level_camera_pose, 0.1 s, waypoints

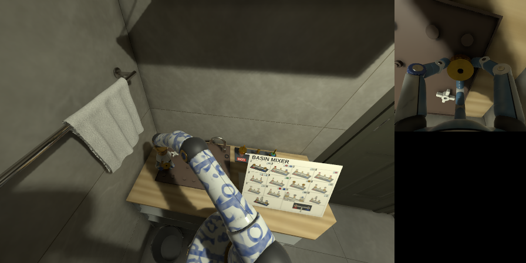R -202 799 481, 0 100 -1, -88 0 47, 46, tips 0 -31 146, 28 16 146, -26 15 146. Base. Camera 833, 0 71 71, 100 0 0
R450700370500600499412500547046t500500500i500500500m500500500 B500500500

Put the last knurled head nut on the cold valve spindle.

R457692370499600499412500548033t500517494i479488490m519489491 B500500501
